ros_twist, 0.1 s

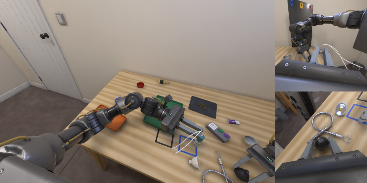R 372 -355 823, -45 53 -71, 76 65 0, 49. L 386 -121 1006, -39 -91 9, -92 38 -11, 16. Base. Camera 130 24 1379, 71 22 -67, 30 -95 0

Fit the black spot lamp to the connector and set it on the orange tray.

right_twist: {linear: {x: 0.021, y: 0.195, z: 0.120}, angular: {x: -0.04, y: -0.07, z: 0.00}}
right_gripper: {position: 0.039}
left_twist: {linear: {x: 0.000, y: 0.000, z: 0.000}, angular: {x: 0.00, y: 0.00, z: 0.00}}
left_gripper: {position: 0.000}
cmd_vel: {linear: {x: 0.000, y: 0.000}, angular: {z: 0.00}}
